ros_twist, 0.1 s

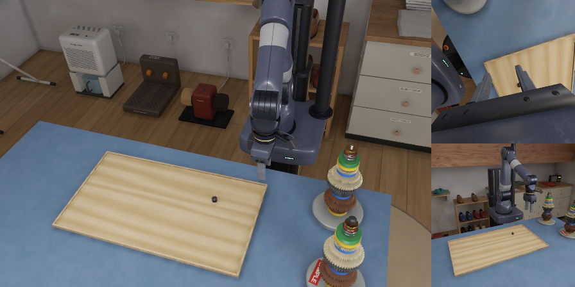R 412 57 173, 1 1 -100, 100 0 1, 50. Base. Camera 1192 248 1017, -67 -29 -68, -34 94 -6

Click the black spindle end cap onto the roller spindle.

twist: {linear: {x: 0.045, y: -0.221, z: -0.153}, angular: {x: 0.00, y: 0.00, z: 0.00}}
gripper: {position: 0.050}
cmd_vel: {linear: {x: 0.000, y: 0.000}, angular: {z: 0.00}}
